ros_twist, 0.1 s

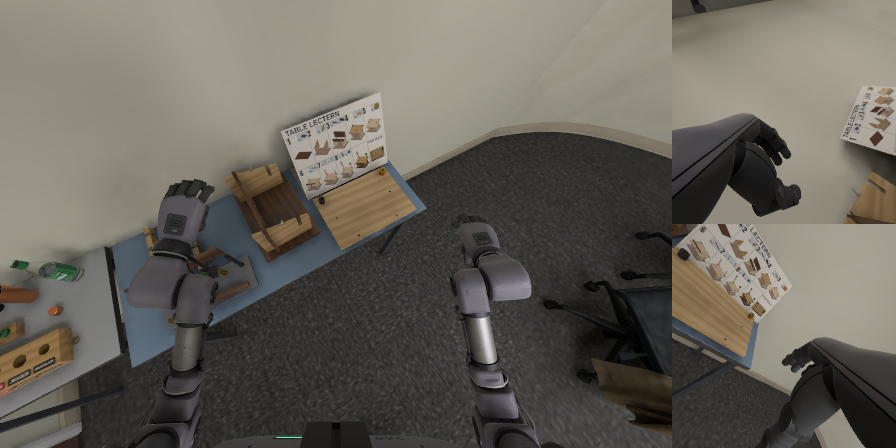R 432 -373 237, 20 -32 -93, 98 13 17, 96, tips 15 -12 123, 26 105 124, 5 106 125, -16 106 122, -40 102 103. L 487 316 386, 76 17 -62, -64 30 -71, 36, tips 15 -22 124, 23 -72 125, 5 -72 125, -13 -72 122, -34 -73 109. Base. Head 0 67. Camera 218 0 865, 39 0 -92, 0 -100 0

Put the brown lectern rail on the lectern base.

right_twist: {linear: {x: 0.000, y: 0.000, z: 0.000}, angular: {x: 0.00, y: 0.00, z: 0.00}}
right_gripper: {position: 0.096}
right_thumb: {thumb_x: 0.000, thumb_y: 0.000, thumb_z: 0.000}
right_index: {index_x: 0.000, index_y: 0.000, index_z: 0.000}
right_middle: {middle_x: 0.000, middle_y: 0.000, middle_z: 0.000}
right_ring: {ring_x: 0.000, ring_y: 0.000, ring_z: 0.000}
right_little: {little_x: 0.000, little_y: 0.000, little_z: 0.000}
left_twist: {linear: {x: 0.000, y: 0.000, z: 0.000}, angular: {x: 0.00, y: 0.00, z: 0.00}}
left_gripper: {position: 0.036}
left_thumb: {thumb_x: 0.000, thumb_y: 0.000, thumb_z: 0.000}
left_index: {index_x: 0.000, index_y: 0.000, index_z: 0.000}
left_middle: {middle_x: 0.000, middle_y: 0.000, middle_z: 0.000}
left_ring: {ring_x: 0.000, ring_y: 0.000, ring_z: 0.000}
left_little: {little_x: 0.000, little_y: 0.000, little_z: 0.000}
cmd_vel: {linear: {x: 0.005, y: 0.323}, angular: {z: 0.17}}
head: {pan: 0.00, tilt: 0.00}
